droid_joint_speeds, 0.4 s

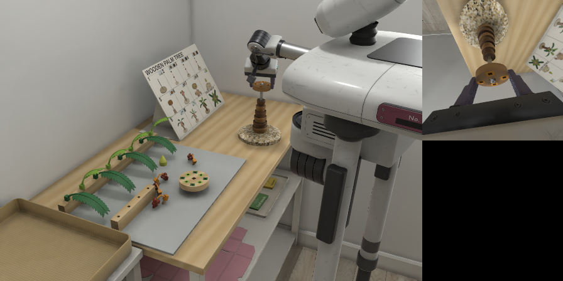R joints 91 106 -79 100 -104 88 -105, 679 -413 217, 25 -49 -84, 90 44 1, 66. Torso joints 561. Base. Camera -159 865 774, 57 -68 -46, -76 -64 -1

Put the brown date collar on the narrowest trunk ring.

[0.01, -0.10, -0.14, 0.10, -0.13, -0.10, 0.11, 0.48, 0.000, 0.000, 0.000, 0.000]
